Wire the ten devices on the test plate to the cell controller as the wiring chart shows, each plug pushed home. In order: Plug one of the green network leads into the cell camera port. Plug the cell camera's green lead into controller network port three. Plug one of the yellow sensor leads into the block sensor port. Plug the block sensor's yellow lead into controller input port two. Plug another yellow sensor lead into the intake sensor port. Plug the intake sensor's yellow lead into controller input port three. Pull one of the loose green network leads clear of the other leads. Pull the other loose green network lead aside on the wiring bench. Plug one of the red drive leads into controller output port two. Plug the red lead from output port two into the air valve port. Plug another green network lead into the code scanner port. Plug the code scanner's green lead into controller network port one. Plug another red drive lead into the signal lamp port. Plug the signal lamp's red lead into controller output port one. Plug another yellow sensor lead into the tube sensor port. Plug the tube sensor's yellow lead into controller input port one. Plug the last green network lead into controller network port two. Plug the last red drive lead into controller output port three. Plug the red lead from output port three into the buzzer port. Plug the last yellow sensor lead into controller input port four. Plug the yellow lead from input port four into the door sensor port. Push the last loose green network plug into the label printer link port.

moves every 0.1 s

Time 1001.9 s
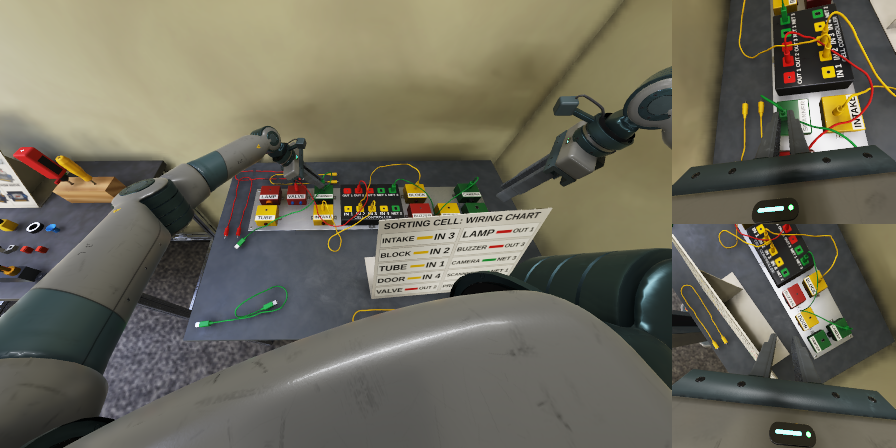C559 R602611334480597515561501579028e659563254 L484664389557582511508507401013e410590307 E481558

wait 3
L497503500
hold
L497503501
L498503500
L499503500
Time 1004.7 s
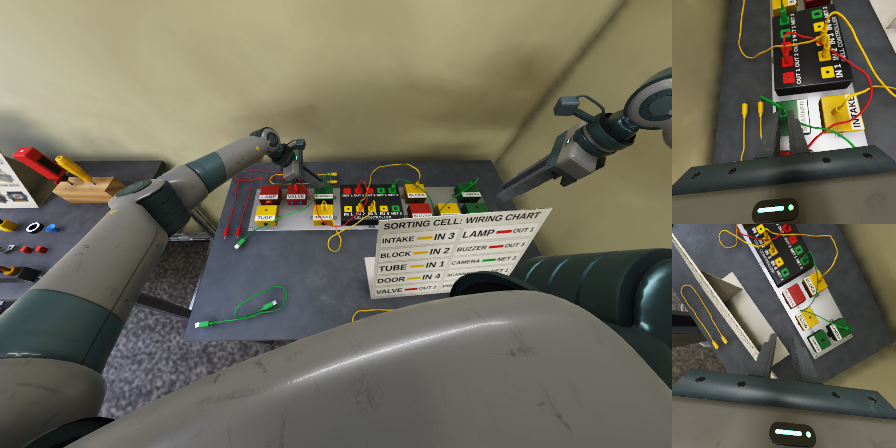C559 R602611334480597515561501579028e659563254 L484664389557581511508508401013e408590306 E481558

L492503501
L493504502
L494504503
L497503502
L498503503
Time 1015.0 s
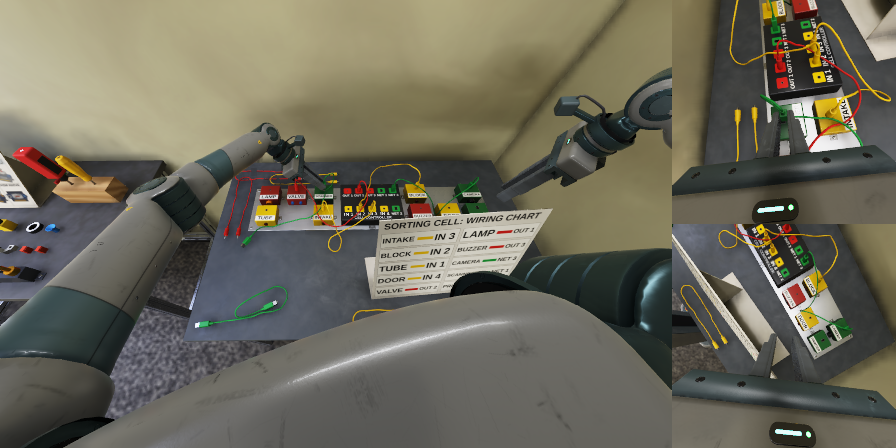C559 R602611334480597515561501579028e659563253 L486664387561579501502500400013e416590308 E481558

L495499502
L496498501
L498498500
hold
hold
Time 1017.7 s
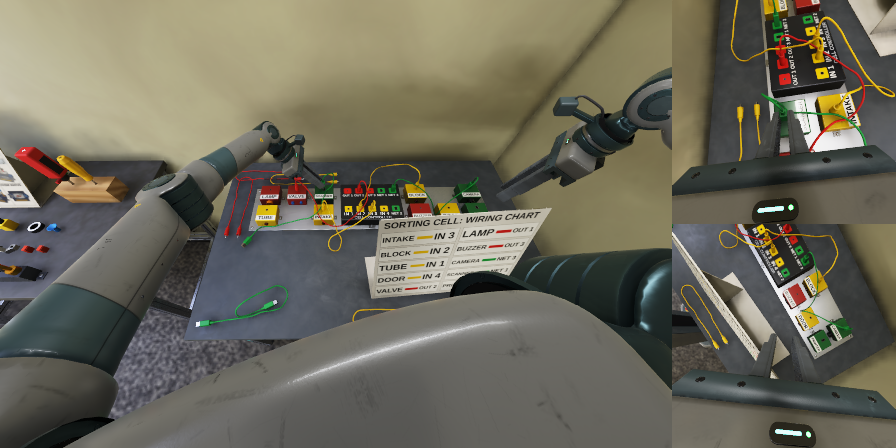C559 R602611335480597515561500579028e659563255 L485665389560580501501500400013e420590310 E481558

hold
hold
L500512498
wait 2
L501503498
L502496497
L502495497
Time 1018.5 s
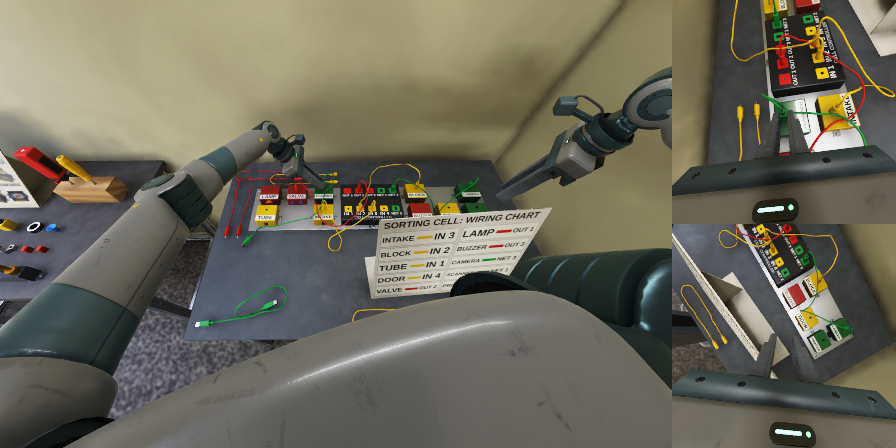C559 R602611335480597515561501579028e659563254 L485664389559581501502500400013e419589310 E481558

hold
hold
L499496497
hold
hold
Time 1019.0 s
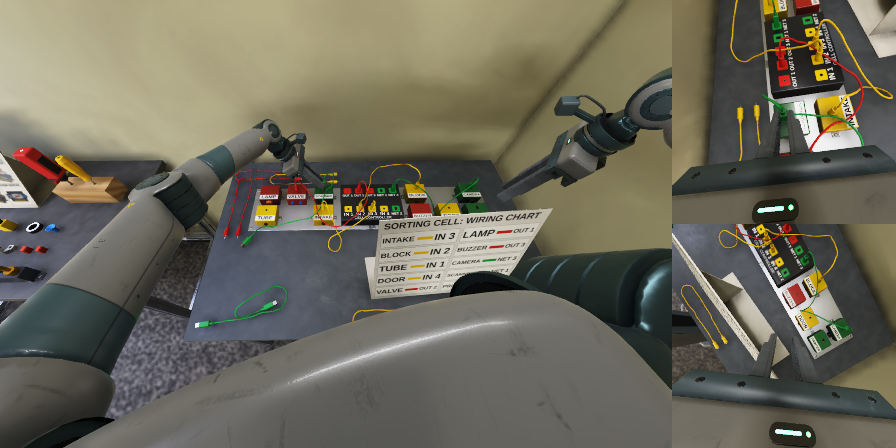C559 R602611334480597515561501579028e659563253 L485663388558581501501500400013e417589309 E481558

hold
hold
hold
hold
hold
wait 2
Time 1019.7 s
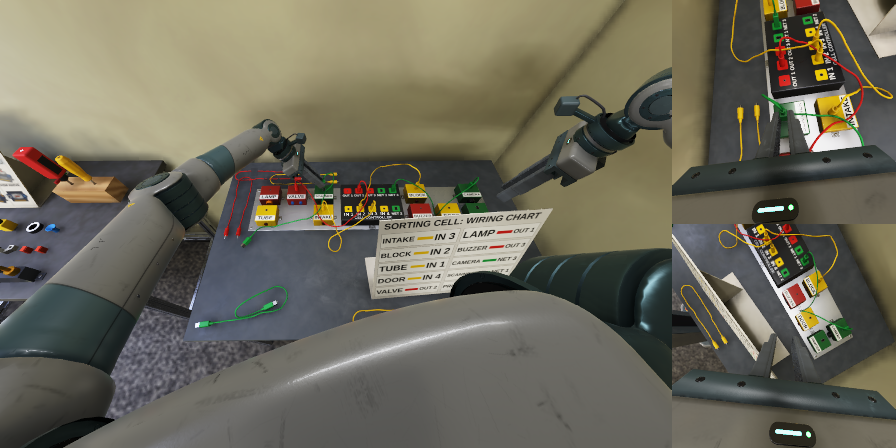C559 R602611334480597515561501579028e659563253 L485663388558581501501500400013e417589309 E481558

L500500499500500498500
L499500499500500495500
hold
hold
hold
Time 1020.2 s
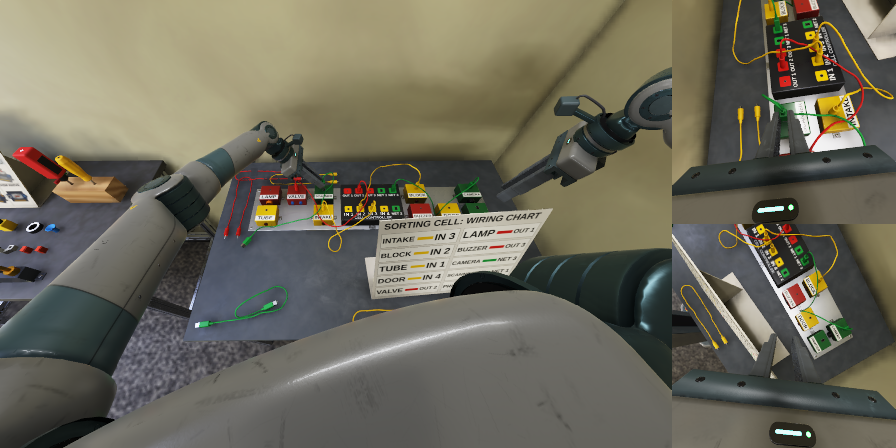C559 R602611334480597515561501579028e659563253 L485664388562579501501500400013e418590309 E481558

hold
L500499498
hold
L500500497
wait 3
L500499498
L500503498
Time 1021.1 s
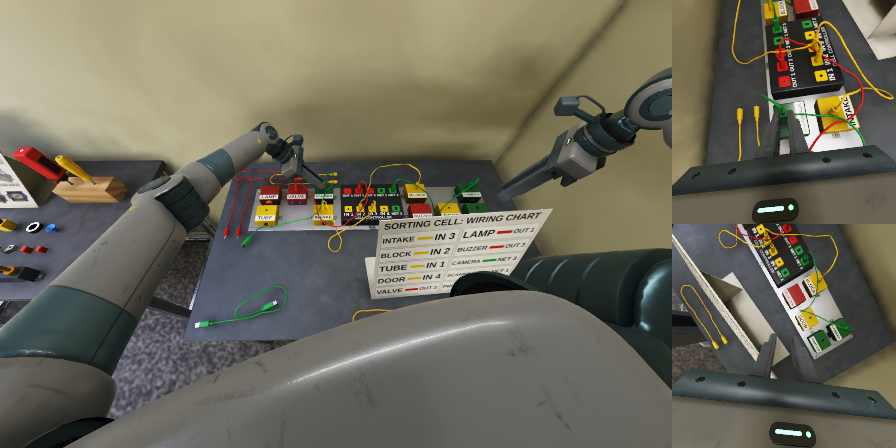C559 R602611334480597515561501579028e659563253 L485664388562579501501500400013e417590308 E481558

L500507499
L500510499
L499510498
L499510498
L499509498
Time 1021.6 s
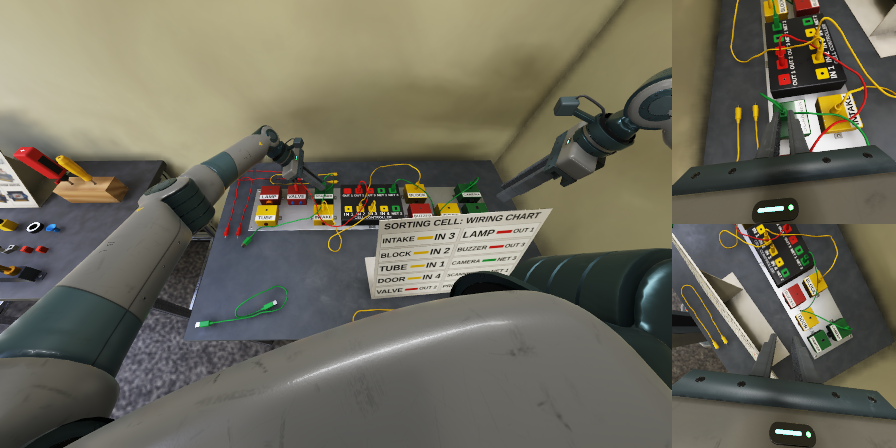C559 R602611334480597515561500579028e659563254 L485667388563578501501500400013e420592309 E481558

L499509498
L499510498
hold
L499507498
hold
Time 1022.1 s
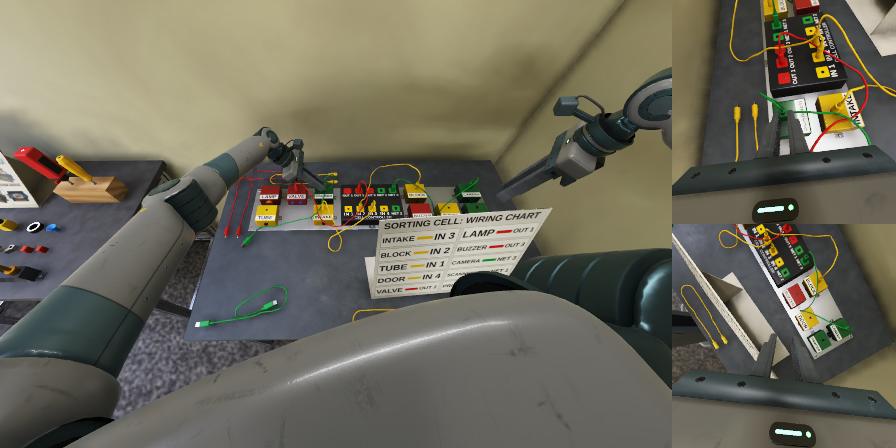C559 R602611334480597515561501579028e659563254 L485668389563578501501500400013e421592309 E481558

hold
hold
L500503498
L500500498500500501515
L500499498
hold
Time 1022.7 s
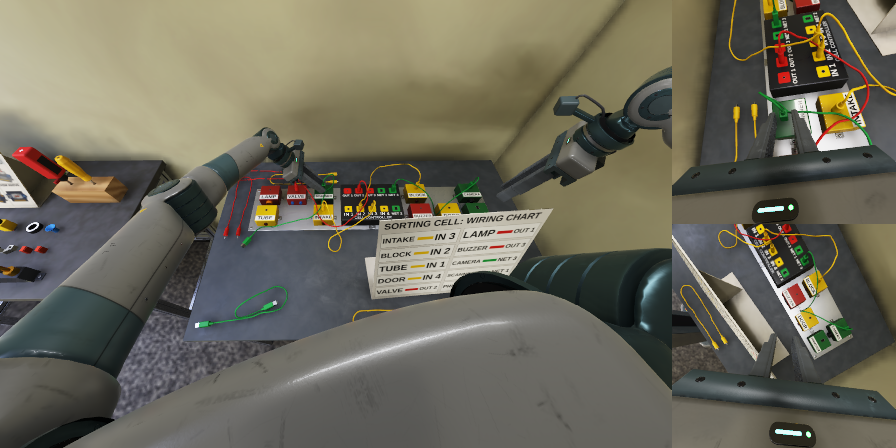C559 R602611334480597515561501579028e659563253 L485668388562578501501500400028e421592308 E481558

hold
R500498497501501500500 L497494497
R505495493501506499500 L492483498
R510492489501512499500 L486470498500499501500
R514488485500517499500 L479455495500498501500
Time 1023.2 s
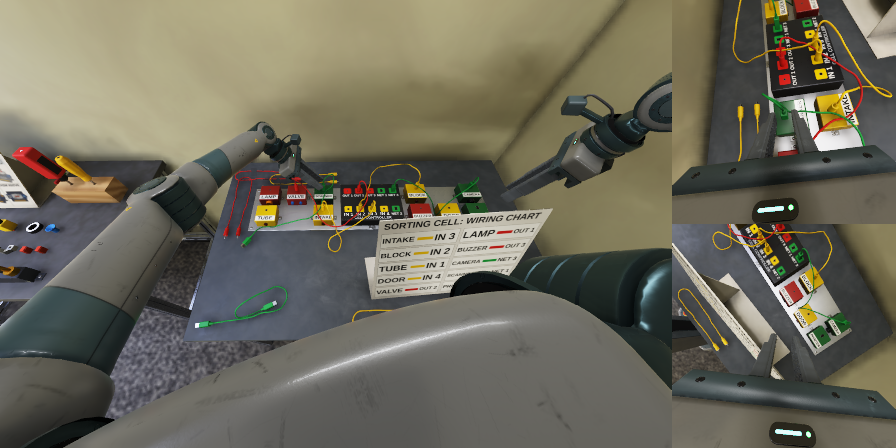C559 R604609332482597517568499574028e659564250 L483662388562579501502500400028e416590308 E481558

R515487483500521500500 L473446489499497502500
R516487482500523500500 L466444481499494504500
R517487482500523500500 L463448473499490506500
R520486480500522500500e497506477 L460454465499488507500
R522483477500519500500e496507476 L459460458499487507500
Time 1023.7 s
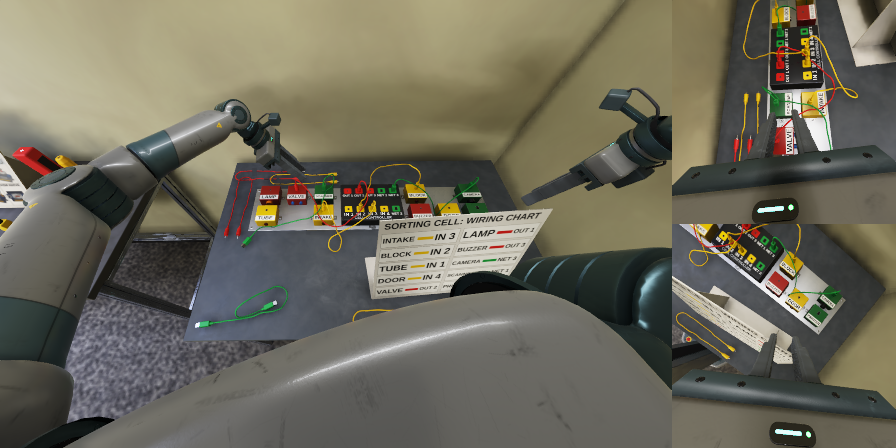C559 R612604325488597522588500548028e658566240 L468641379554583508515500401028e389578302 E481558

R526481473500513500500e495503471 L458466453498487507500
R528480472e495492468 L458471450497487508500
R521485479e497489474 L458475448497487508500
R511491488 L458477447496487508500
L457479446496487508500
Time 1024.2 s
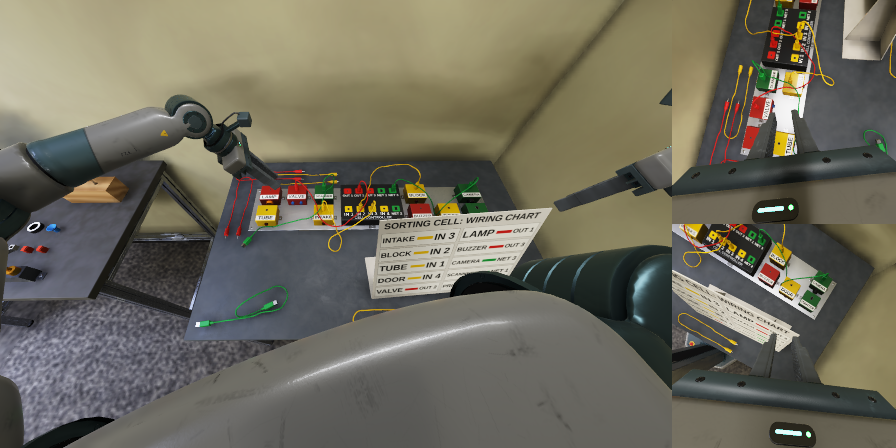C559 R621598317490597523592500540028e657565228 L451629358542589516534500406028e365565288 E481558

L457479446496487508500
L457479445496487508500
L457479444495487508500
L456479444495487507500e470474459
L456479444494487507500e473475458
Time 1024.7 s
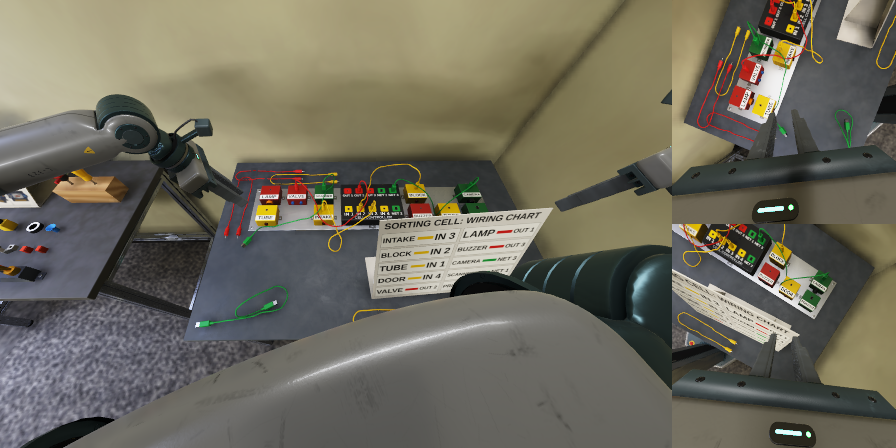C559 R621598317490597523591500540028e657564228 L433620335528594518552500415028e350555270 E481558

L456479445494487507500
L458479447494488507500
L462483452496491505500
L469485461497495503500
L480491474
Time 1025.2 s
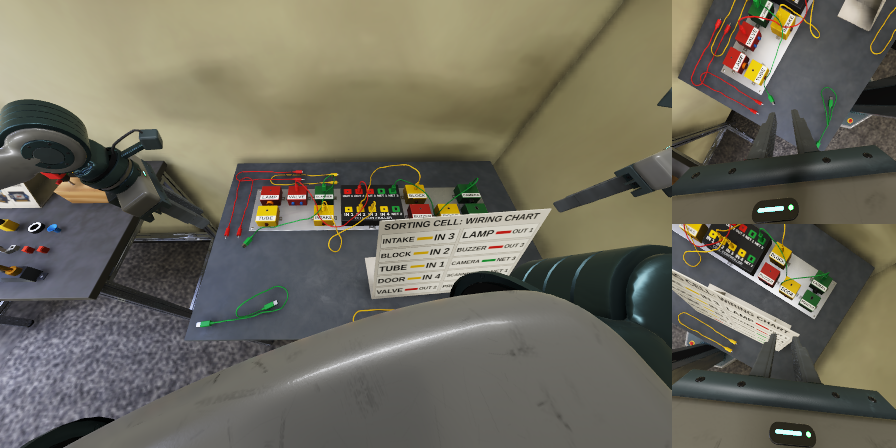C559 R621599317490597523591500540028e657565228 L417613316519597516563500423028e340548251 E481558

hold
hold
L499499499
hold
hold
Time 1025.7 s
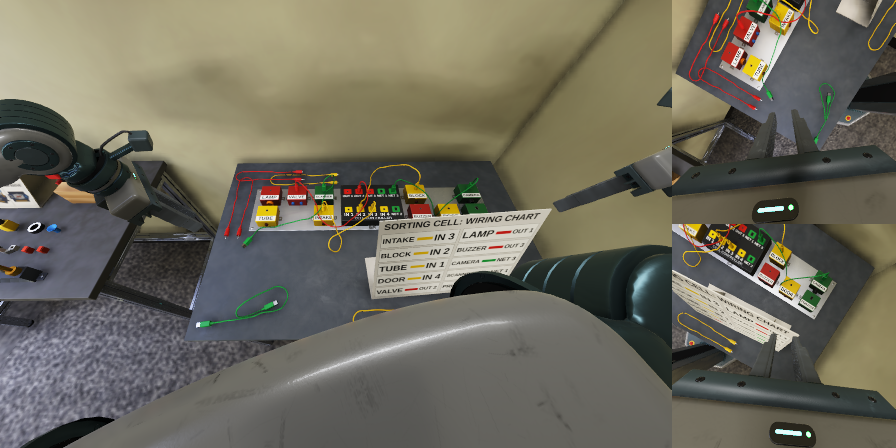C559 R621599317490597523591500540028e657565228 L415613314519597515563500423028e339548248 E481558

hold
hold
L499500499
L499500500
hold
hold
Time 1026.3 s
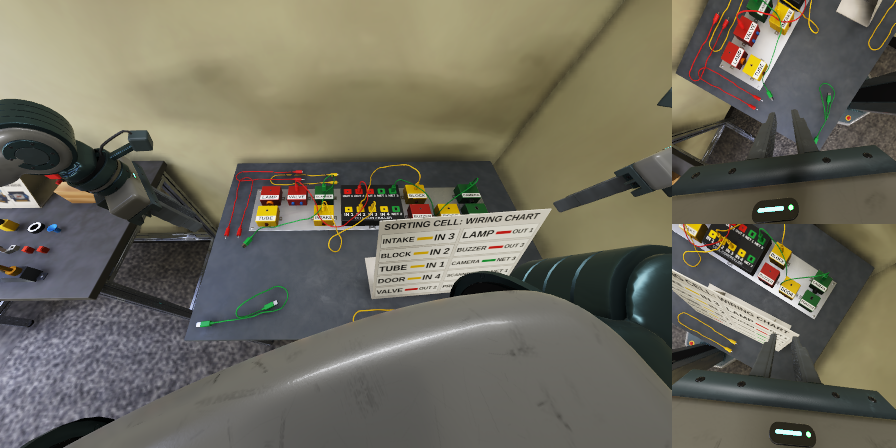C559 R621599317490597523591500540028e657565228 L415613314519597515563500423028e339548248 E481558

hold
hold
B498499493
B494498479
B489497464
B485496452
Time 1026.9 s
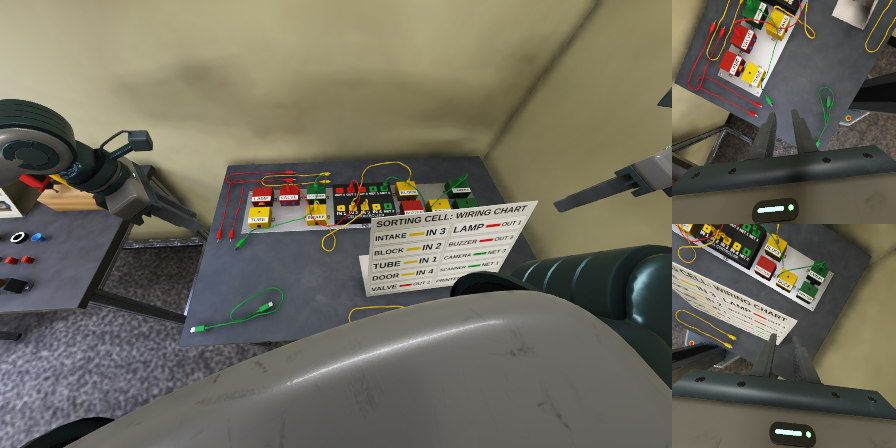C559 R621599317490597523591500540028e658565227 L416613313519597515563499423028e339548247 E481558

B482495442
B480494434
B479494429
B479494428
B479494429
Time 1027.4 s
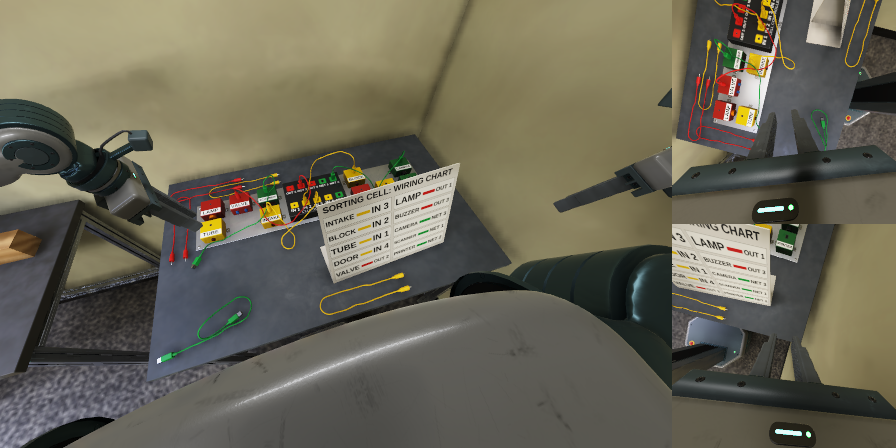C559 R621599317490597523591500540028e656565228 L415613314519597515563500423028e338548248 E481558

B481495434
B483496443
B486496454
B490497466
B495498481
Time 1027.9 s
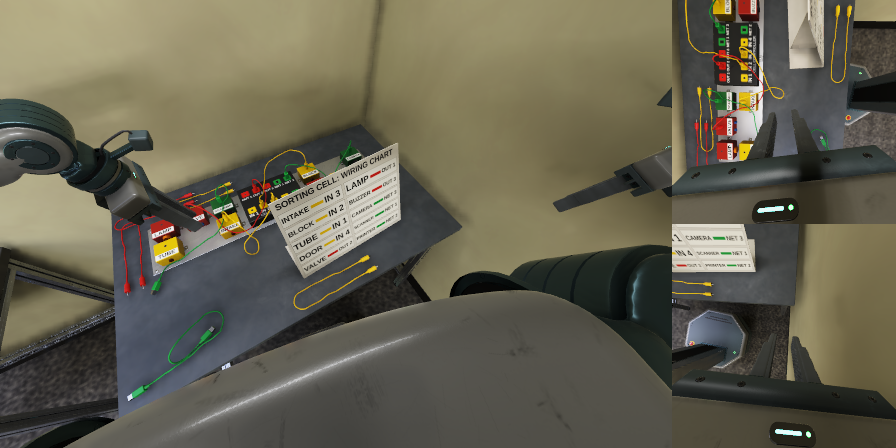C559 R620599318490597523591500540028e656565229 L415613314518597515563500423028e338548249 E481558

hold
hold
hold
hold
hold
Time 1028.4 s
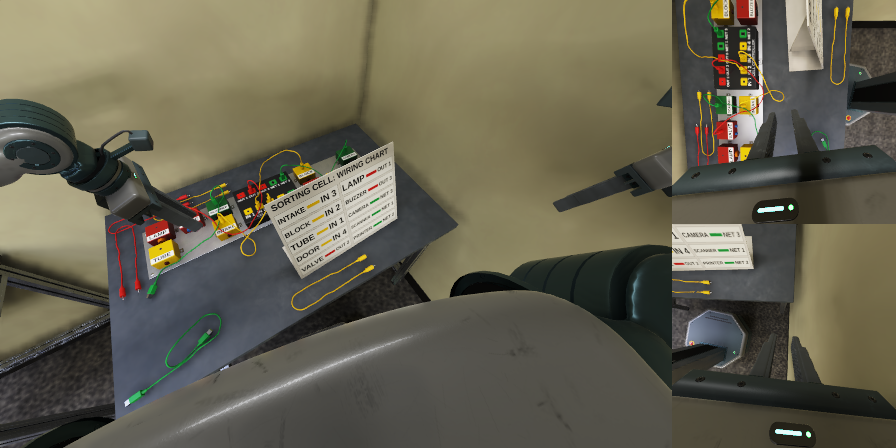C559 R621599317490597523591500540028e657565228 L415613314519597515563499423028e339548248 E481558

hold
hold
hold
L487507496499498501500
L474515491498495503500
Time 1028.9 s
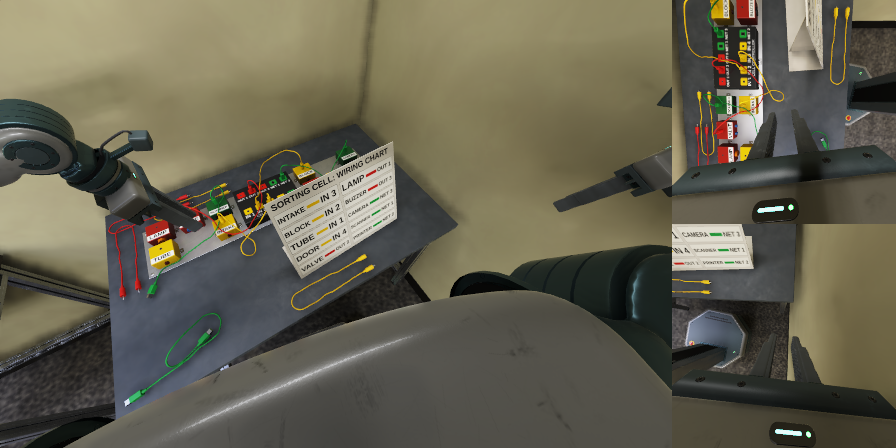C559 R621599317490597523591500540028e657565228 L415613314518597515564500423028e338548248 E481558

L461523487496490505500
L454527485494487507500
L450529485492484509500
L450530485490483509500e497505489
L450530485490483509500
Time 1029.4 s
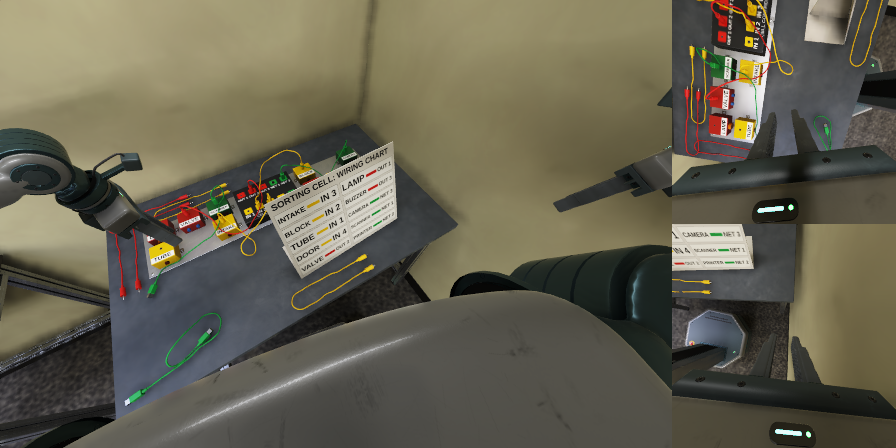C559 R621599317490597523591500540028e657565229 L396625309507599508577500436028e336552240 E481558

L450530485489483508500
L449530485489483508500
L450531484489482507500
L451533485489483506500
L452535485488483506500
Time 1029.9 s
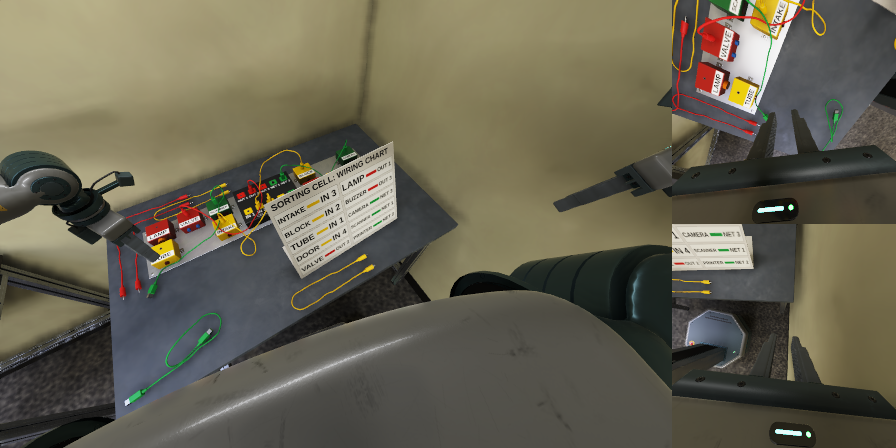C559 R621599317490597523591500540028e657565228 L375638302497600491591499458028e335556236 E481558

L454537487488483505500e502510506
L457540487488483505500
L461543488488483504500
L467546489489484504500
L474545491492488503500
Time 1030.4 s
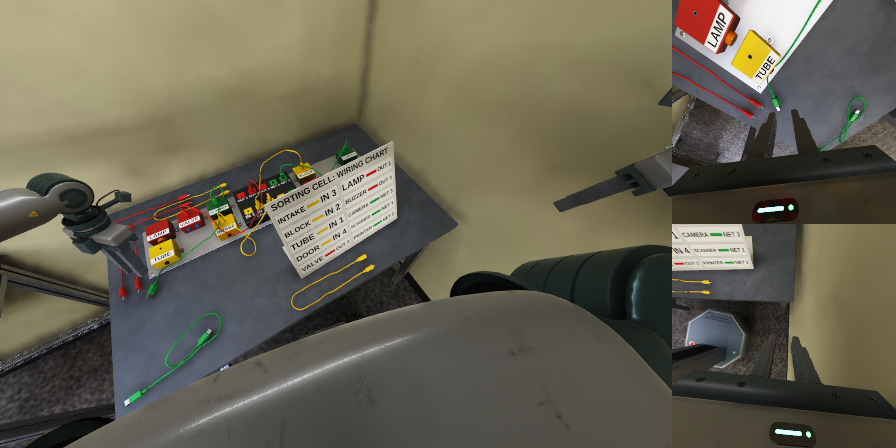C559 R621598317490597523591500540028e657565228 L357656297496596472598499482028e337562240 E481558

L482540494495493502500
L489526496
hold
hold
hold
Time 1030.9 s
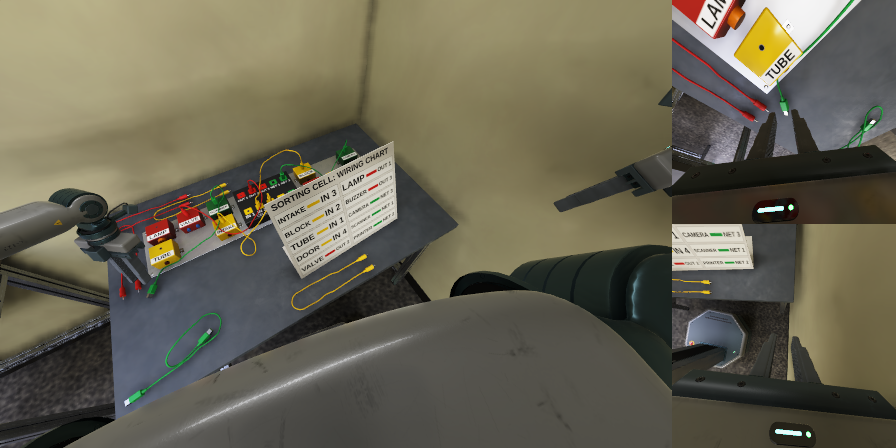C559 R621598317490597523591500540028e657565228 L352667296496594467599500489028e338567243 E481558

hold
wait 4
L501499500
hold
hold
hold
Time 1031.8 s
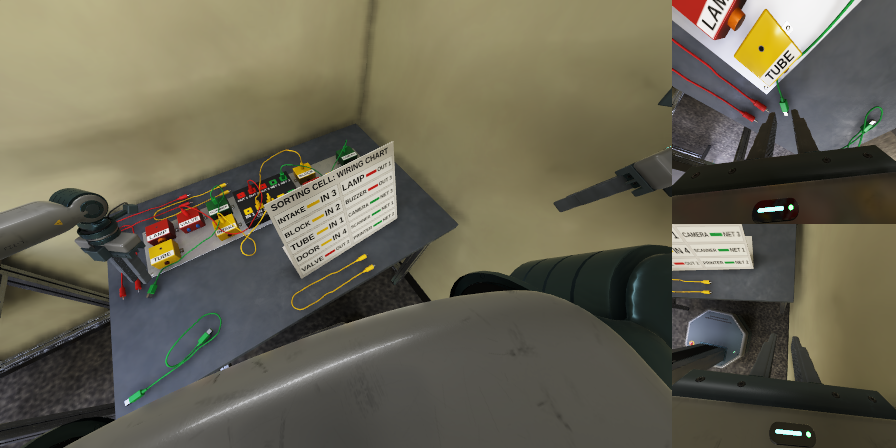C559 R621598317490597523591500540028e657565228 L352667296496594467599500489028e338567243 E481558

hold
L501503497496499500493
L502507495492498501500
L502511493487497502500
L502513493483497502500
L502514493481496502500
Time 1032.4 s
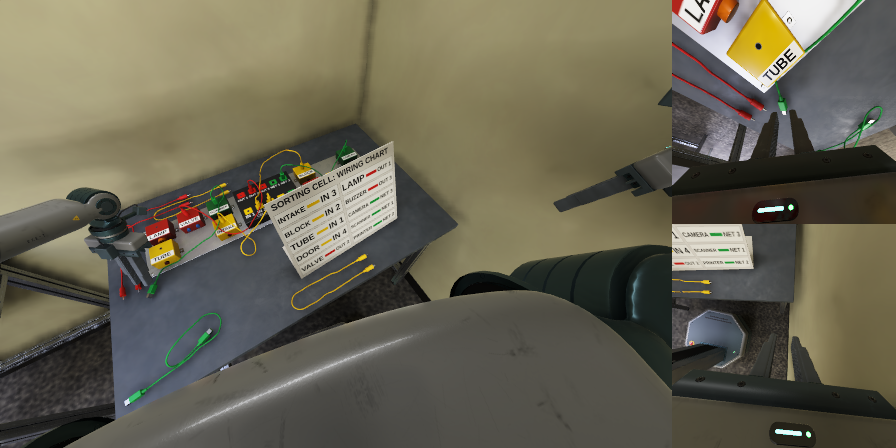C559 R621598317490597523591500540028e657565229 L353670295496589455600500492021e342570251 E481558

L502515495481496501500
L502514496482496501500
L501514496483497501500
L500515497488498501500
L501516498
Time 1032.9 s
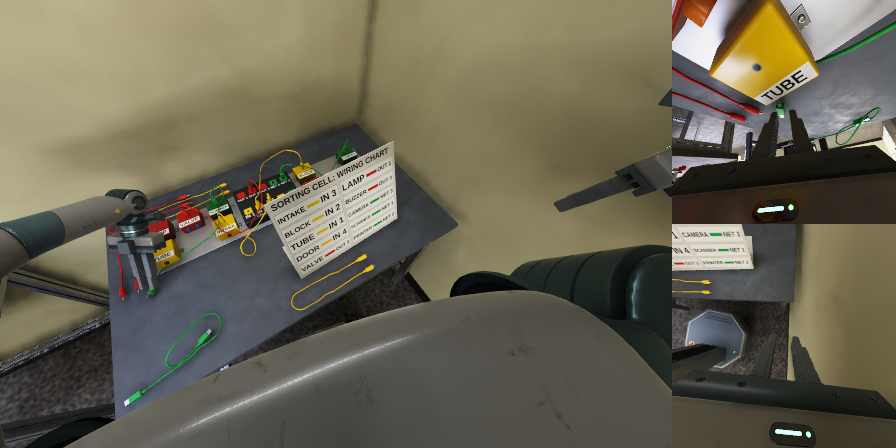C559 R621598317490597523591500540028e657565228 L353676293498575433600500497021e352580266 E481558

L500512499
L501509498500500500478
hold
hold
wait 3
L500486501
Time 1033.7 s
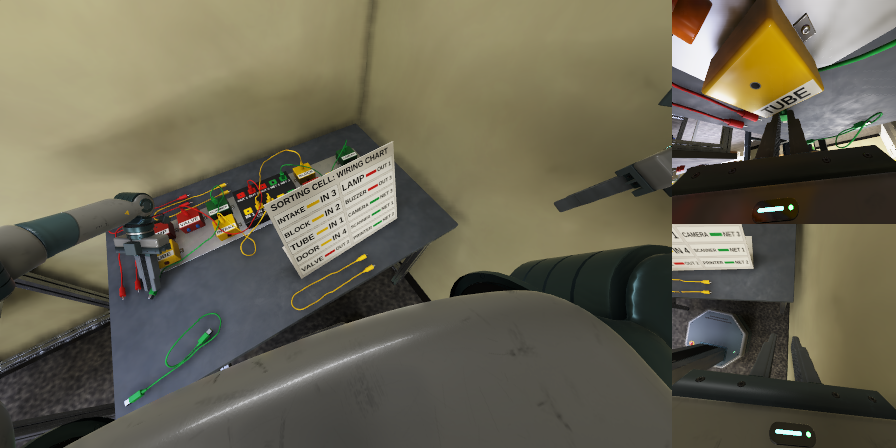C559 R621599317490597523591500540028e657565228 L353679293499573432600500498013e354582268 E481558

L501471502502500500500
L503453504506498500500e480465486
L506443506509497500500
L511438512514494500500
L516440519517493500500
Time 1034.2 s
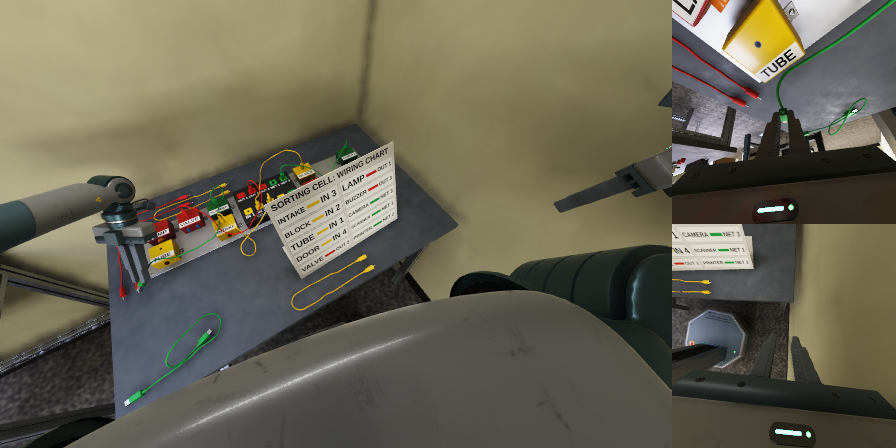C559 R621599317490597523591500540028e657565228 L355661296499580440600501500013e346569261 E481558

L523446528520492500500
L530454536521492500500
L536465544521492501500
L539475549521492501500
L541485552522492502500
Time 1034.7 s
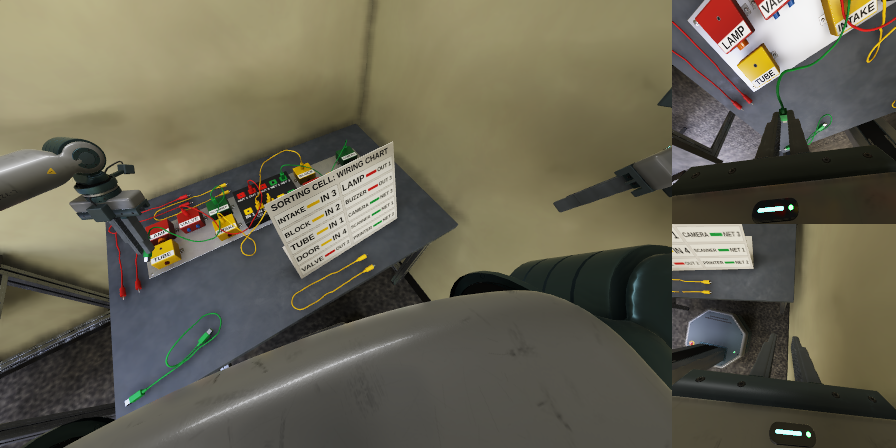C559 R621599317490597523591500540028e657565228 L368643312503594466599501512013e342559255 E481558

L542492553522492503500
L543496553522493503500
L543498554522493504500e510500520
L543499554522493504500e513501524
L543499554522492505500e515503526
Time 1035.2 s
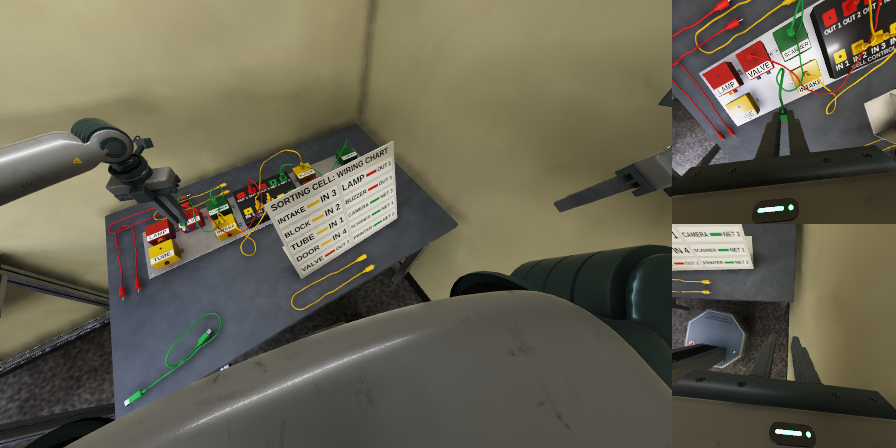C559 R621598317490597523591500540028e657565228 L386641335499600498597501523013e346558263 E481558

L544499553522492505500e518505529
L543500553522493506500
L543500553522493506500
L543499554522493507500
L543499554522492507500
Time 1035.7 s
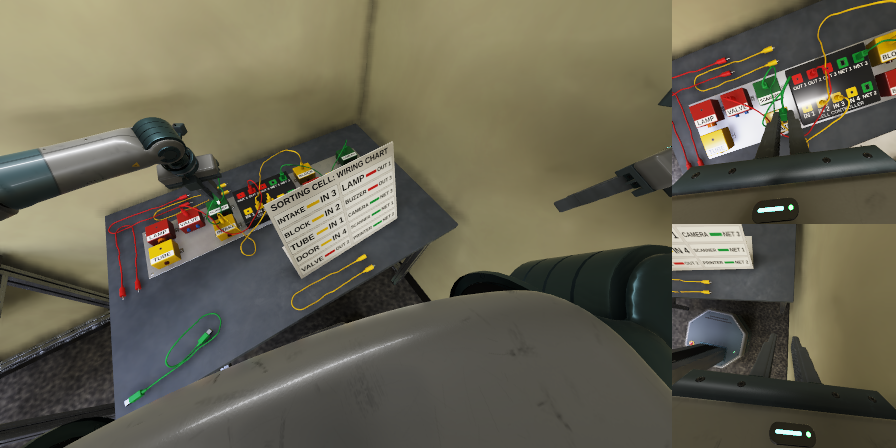C559 R621599317490597523591500540028e657565228 L404641358489595528594501534013e355561277 E481558

L543499554522492508500
L542501553521492509500e546517543
L542503553521493510500e552519543
L541507552520493510500e557523541
L540511551520493510500e561527538
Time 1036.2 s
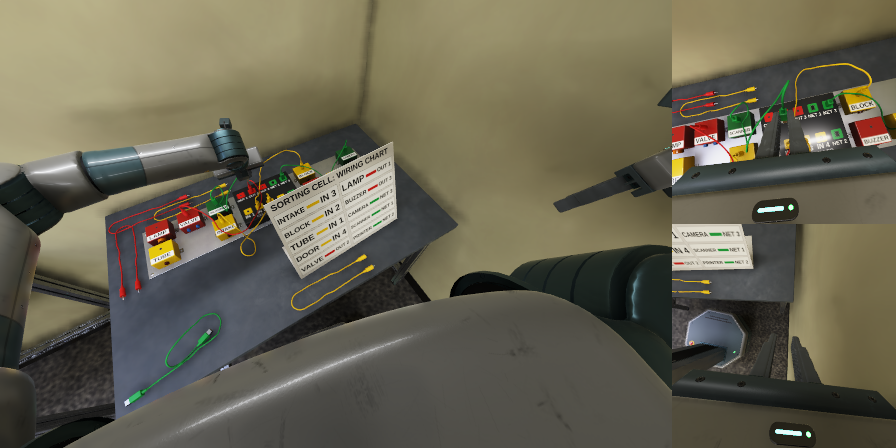C559 R621599317490597523591500540028e657565228 L422643382473581552589500545013e375569295 E481558

L536521547517494509500
L531531540513495507500
L521535527508497504500
L511532514
L503521504502500501500
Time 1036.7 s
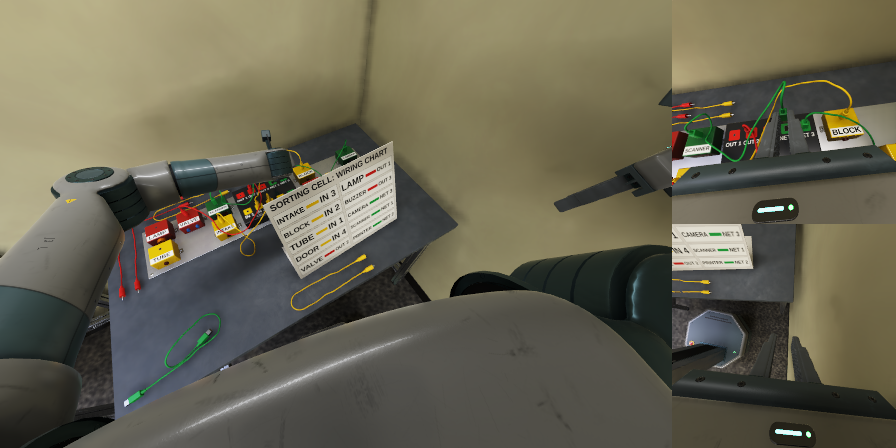C559 R620599317490597523591500540028e656565228 L435654397463569563586500551013e396581304 E481558

L499511500
hold
hold
hold
hold
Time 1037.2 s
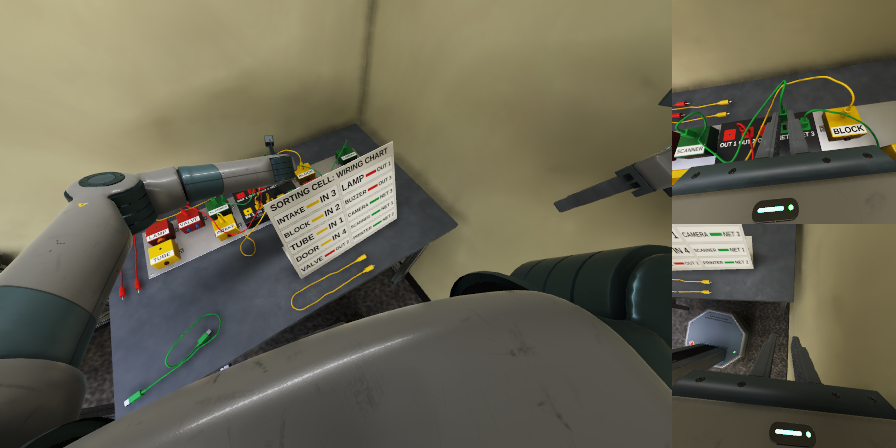C559 R620599317490597523591500540028e656565228 L435657398463568563586500551013e397583304 E481558

hold
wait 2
L499499498
L498499498
hold
hold
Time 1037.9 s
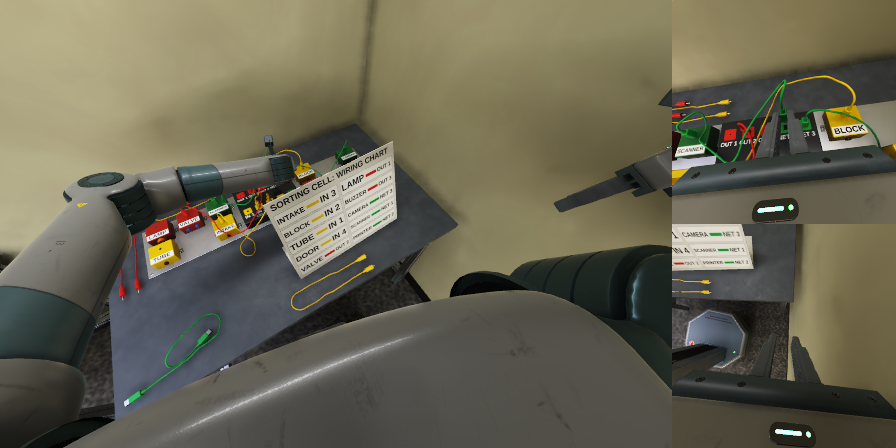C559 R620599317490597523591500540028e656565228 L434657398463568563586500551013e397584304 E481558

hold
L500500498
L499506496
L498513495
L497516495
L498516497
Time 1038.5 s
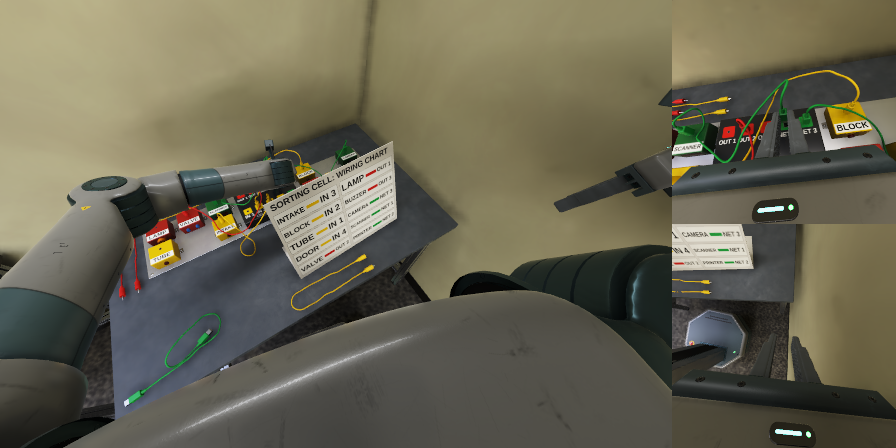C559 R620599317490597523591500540028e656565228 L434661397463568563586500551013e397586304 E481558

L498514498
L499512498
L500511498
L500511498
L500512499
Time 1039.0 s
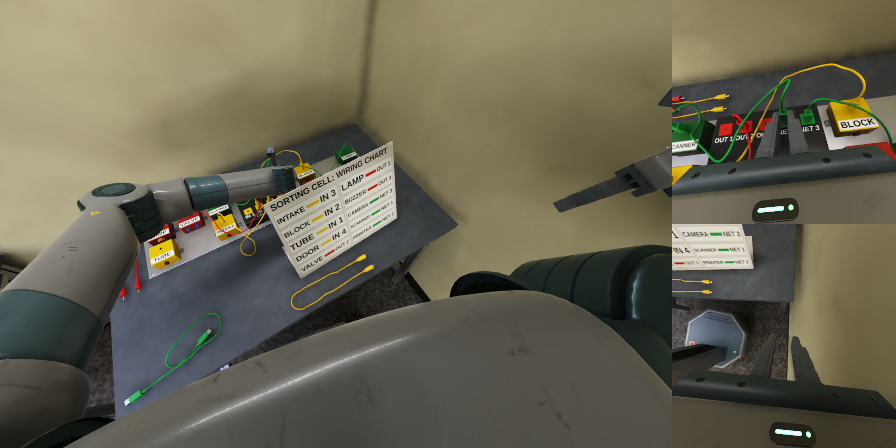C559 R620599317490597523591500540028e656565229 L434664397462566564586500551013e398589304 E481558

L500513499
L500514499
hold
L499513499
L499512499
hold
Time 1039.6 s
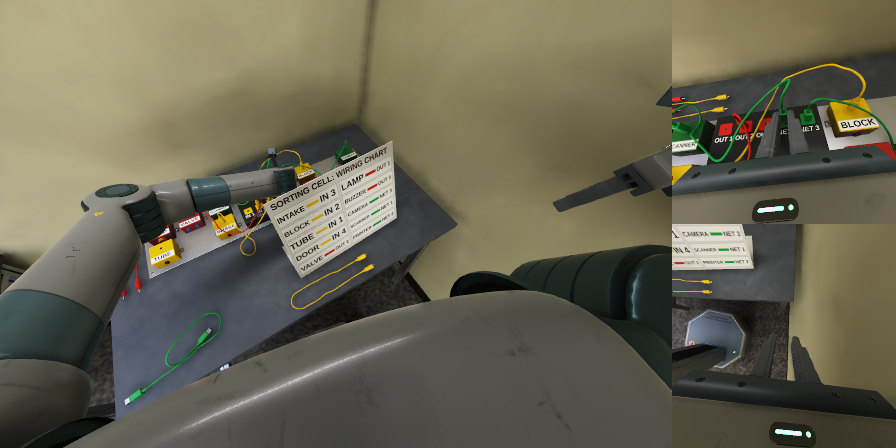C558 R620599318490597523591500540028e656565230 L434664398461565565586500551013e399590304 E481558

hold
L501503499
L503495498
L503494498
hold
hold
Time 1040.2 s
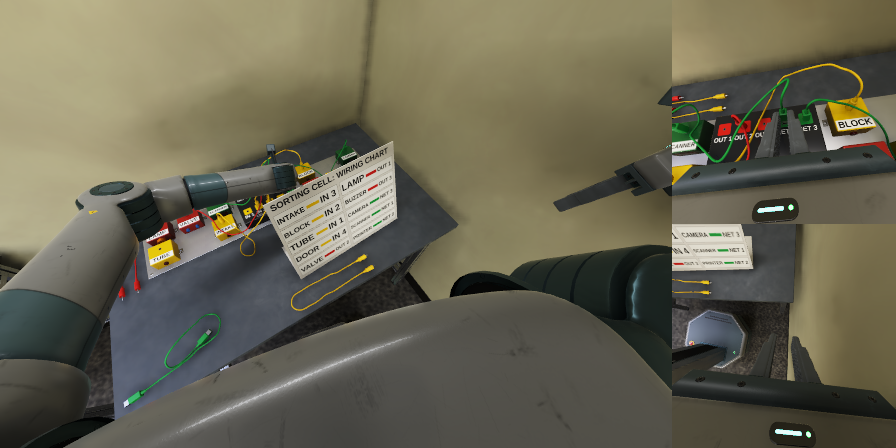C559 R620598317490597523591500540028e657564228 L435663396463568563586500551013e398588303 E481558

L500496497
hold
hold
hold
hold
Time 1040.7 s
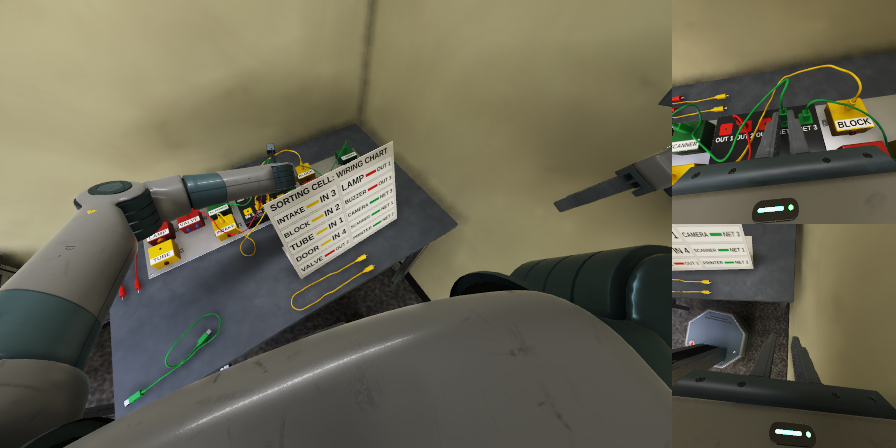C559 R620598317490597523591500540028e656565228 L435663396463568563586500551013e398588303 E481558

L499500499
L498501499
L498502499
hold
hold
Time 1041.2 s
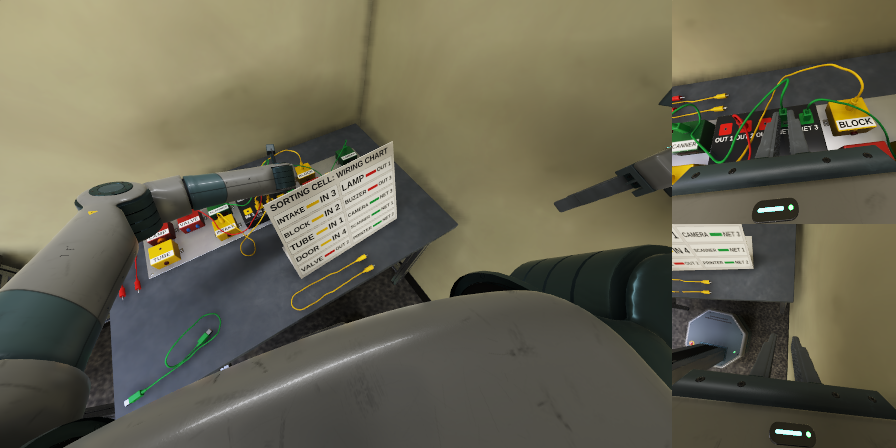C559 R620598317490597523591500540028e656565228 L434664396463568563586500551013e398588303 E481558

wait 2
L500501499
L500506499
L500509499
L499509499
L499508499
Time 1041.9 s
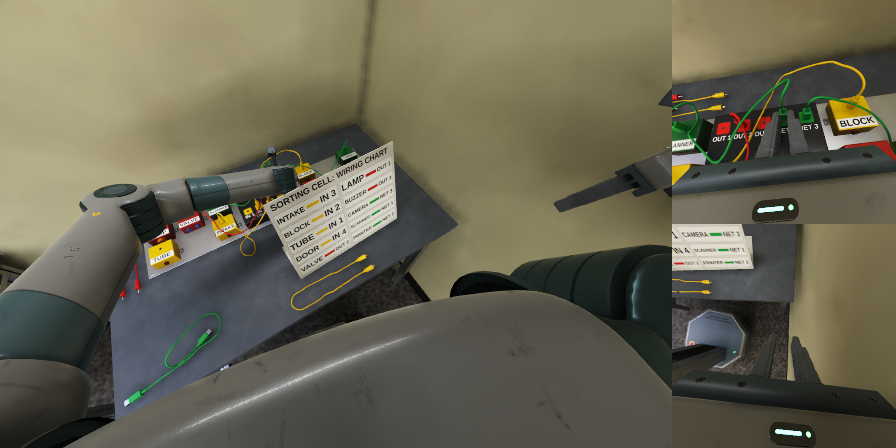C559 R620599317490597523591500540028e656565228 L434666397462568563586500551013e399590303 E481558

L499507499
L499507499
L499508499
L499509499
L499509499
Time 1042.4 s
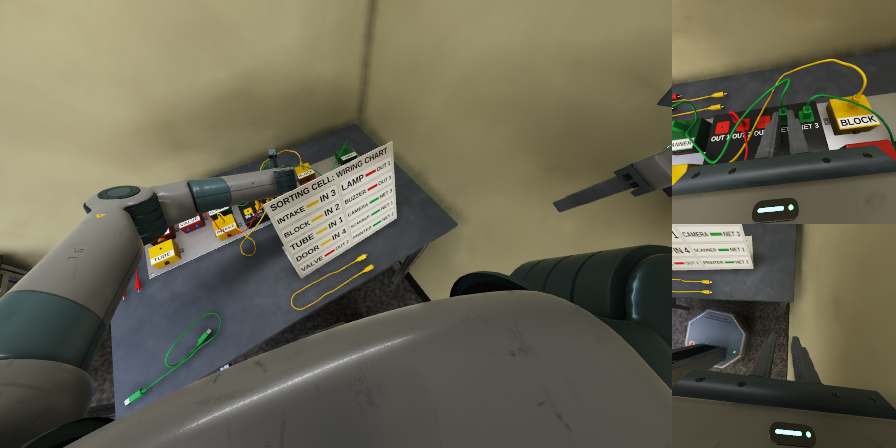C559 R620599317490597523591500540028e656565229 L434666397462567564586500551013e399591303 E481558

hold
hold
hold
hold
hold
L499501499e500496501
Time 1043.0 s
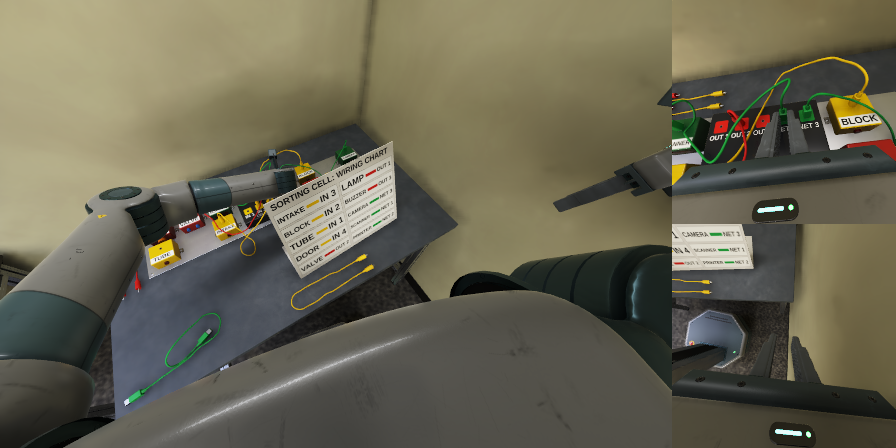C559 R620599317490597523591500540028e656565229 L434667397462567564586500551013e399591303 E481558

L499497499499500499515e499491503
Le499491503
hold
hold
L500495497
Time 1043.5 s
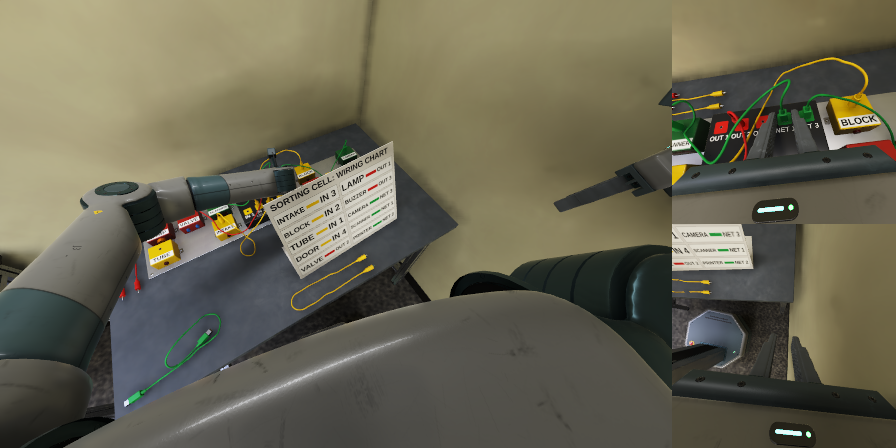C559 R620598317490597523591500540028e656565228 L434667396463568563586500551028e399588303 E481558

L503485493
L506473488499500500500
L507461481496500497500
L506455476491500495500
L501457474486500492500
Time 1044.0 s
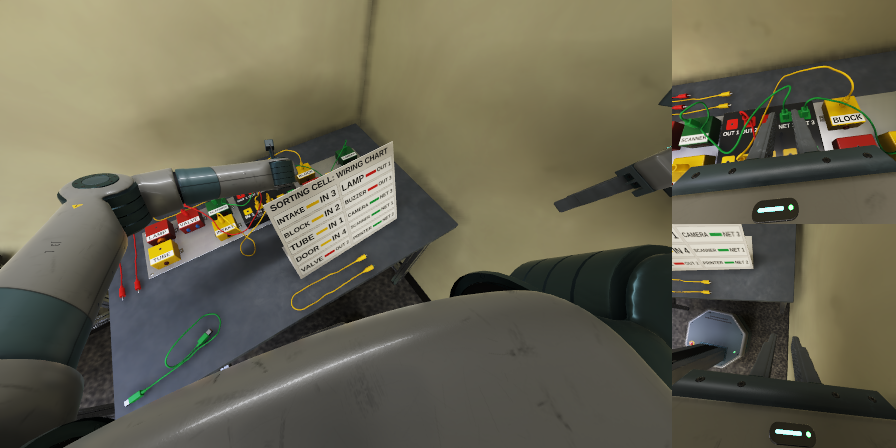C559 R620599317490597523591500540028e656565228 L437656391465571560586500551028e394582303 E481558

L495463474482500490500e477466498
L487472473479500488500
L481478473479500487500
L475486473479500487500
L470493474479500487500
